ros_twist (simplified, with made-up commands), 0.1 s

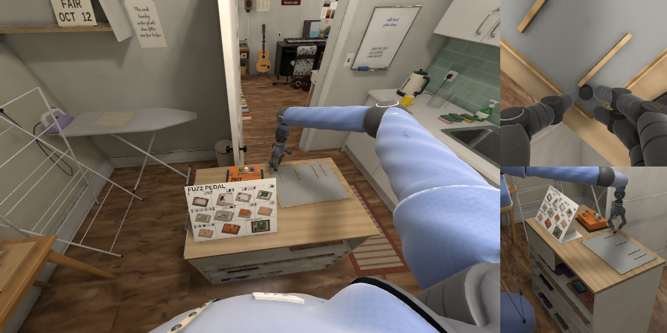R 891 -295 62, 0 0 -100, -67 74 0, 24, tips 0 -24 177, 15 22 178, -15 23 178. Base. Camera 139 -17 873, 68 -9 -73, -13 -99 0

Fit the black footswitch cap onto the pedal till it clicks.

twist: {linear: {x: -0.002, y: 0.002, z: -0.092}, angular: {x: 0.00, y: 0.00, z: 0.00}}
gripper: {position: 0.024}
thumb: {thumb_x: 0.000, thumb_y: 0.000, thumb_z: 0.000}
index: {index_x: 0.000, index_y: 0.000, index_z: 0.000}
middle: {middle_x: 0.000, middle_y: 0.000, middle_z: 0.000}
cmd_vel: {linear: {x: 0.000, y: 0.000}, angular: {z: 0.00}}
